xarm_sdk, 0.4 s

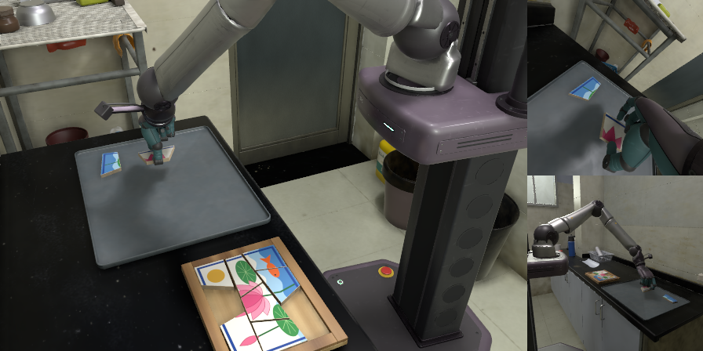R 571 -176 57, 0 0 -100, 9 -100 0, 26, tips 16 18 107, 17 75 108, 6 45 62, -10 43 56, -22 42 51. Base. Camera 577 775 623, -22 -80 -56, -96 27 -1
arm.set_servo_cartesian([570.8, -176.0, 56.5, -179.9, 0.2, 5.2])
arm.set_gripper_position(234)
arm.move_thumb(16.0, 18.5, 107.0)
arm.move_index(16.7, 75.1, 107.9)
arm.move_middle(6.3, 44.6, 62.4)
arm.move_ring(-10.1, 42.6, 55.8)
arm.move_little(-21.9, 42.2, 51.1)
base.move(0.0, 0.0, 0.0)

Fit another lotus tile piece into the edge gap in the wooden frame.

arm.set_servo_cartesian([547.5, -37.2, 56.6, -179.8, 0.7, 35.2])
arm.set_gripper_position(100)
arm.move_thumb(15.8, 25.4, 105.0)
arm.move_index(17.7, 67.8, 105.7)
arm.move_middle(6.3, 44.7, 62.4)
arm.move_ring(-10.7, 42.1, 56.2)
arm.move_little(-21.2, 41.4, 51.8)
base.move(-0.1, 0.1, 0.0)
